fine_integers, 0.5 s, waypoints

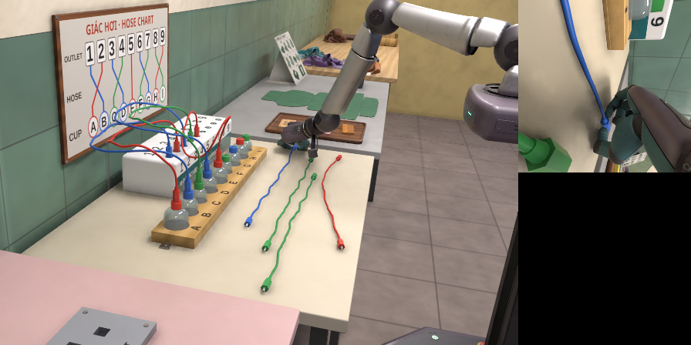R 621 -352 2, 0 -73 -68, 100 -1 1, 9, tips 17 29 106, 18 61 107, 7 44 74, -10 40 66, -21 39 60. Base. Camera 368 1385 566, 19 -92 -35, -97 -23 6
62111,-35178,158,17434,17258,-7503,852,1688,2895,10588,1799,6122,10733,650,4371,7424,-1004,4008,6614,-2118,3892,5988,0,0,0

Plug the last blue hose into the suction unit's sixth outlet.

61684,-35118,-461,17448,17358,-7599,0,1989,4890,9664,2186,4385,9742,653,4375,6909,-1001,4003,6109,-2027,3996,5486,-10,6,3
